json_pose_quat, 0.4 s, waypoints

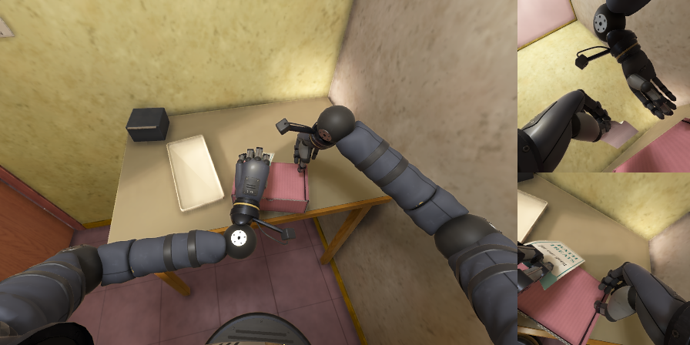R 563 -87 921, -18 9 -98, 98 8 -18, 21, tips 15 29 124, 21 65 125, 4 65 125, -13 65 122, -28 68 109. L 527 20 972, 91 -4 -42, -41 13 -90, 0, tips 15 -42 124, 21 -53 125, 4 -53 124, -13 -51 121, -27 -51 110. Base. Head 3 52. Camera 125 4 1442, 61 4 -79, 6 -100 0
{"right": {"position": [0.563, -0.087, 0.921], "rotation": [0.098, -0.677, -0.728, 0.030], "gripper": 0.021, "thumb": [0.015, 0.029, 0.124], "index": [0.021, 0.065, 0.125], "middle": [0.004, 0.065, 0.125], "ring": [-0.013, 0.065, 0.122], "little": [-0.028, 0.068, 0.109]}, "left": {"position": [0.527, 0.020, 0.972], "rotation": [0.394, -0.547, 0.642, -0.366], "gripper": 0.000, "thumb": [0.015, -0.042, 0.124], "index": [0.021, -0.053, 0.125], "middle": [0.004, -0.053, 0.124], "ring": [-0.013, -0.051, 0.121], "little": [-0.027, -0.051, 0.110]}, "base": [0.000, 0.000, 0.000], "head": [0.061, 0.916]}

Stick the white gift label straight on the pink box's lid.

{"right": {"ring": [-0.013, 0.066, 0.122]}, "left": {"position": [0.516, -0.011, 0.965], "rotation": [0.393, -0.546, 0.642, -0.367], "thumb": [0.017, -0.048, 0.122], "index": [0.020, -0.047, 0.122], "middle": [0.005, -0.051, 0.124], "little": [-0.027, -0.052, 0.109]}}
